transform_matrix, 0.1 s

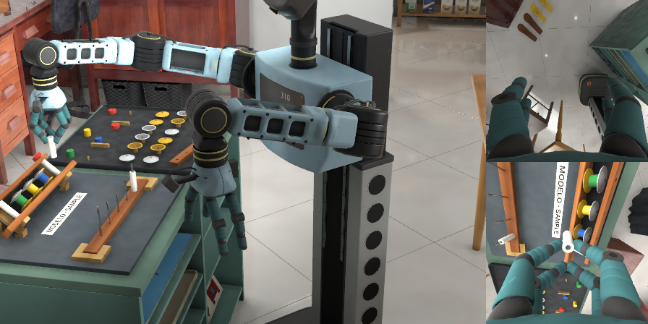R 589 -351 199, 0 0 -100, 84 -55 0, 11, tips 19 -12 130, 19 15 130, -19 6 128, -19 -6 128. L 519 403 276, 0 0 -100, 0 -100 0, 112, tips 19 66 131, 19 -66 131, -19 -66 131, -19 66 131. Base. Camera 1031 1414 947, -45 -78 -43, -86 50 -2
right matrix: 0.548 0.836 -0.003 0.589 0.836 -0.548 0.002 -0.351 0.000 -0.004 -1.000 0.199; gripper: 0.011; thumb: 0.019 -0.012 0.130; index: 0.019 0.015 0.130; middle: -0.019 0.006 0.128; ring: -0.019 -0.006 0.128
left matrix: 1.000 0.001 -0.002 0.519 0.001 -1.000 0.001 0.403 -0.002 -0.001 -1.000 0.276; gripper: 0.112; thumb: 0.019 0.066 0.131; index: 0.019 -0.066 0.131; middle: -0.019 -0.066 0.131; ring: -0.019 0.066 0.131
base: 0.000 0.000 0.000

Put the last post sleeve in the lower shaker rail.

right matrix: 0.349 0.937 -0.004 0.589 0.937 -0.349 0.001 -0.325 0.000 -0.004 -1.000 0.218; gripper: 0.000; thumb: 0.019 -0.004 0.127; index: 0.019 0.002 0.125; middle: -0.019 0.001 0.125; ring: -0.019 -0.001 0.125
left matrix: 1.000 0.001 -0.001 0.519 0.001 -1.000 0.001 0.403 -0.001 -0.001 -1.000 0.276
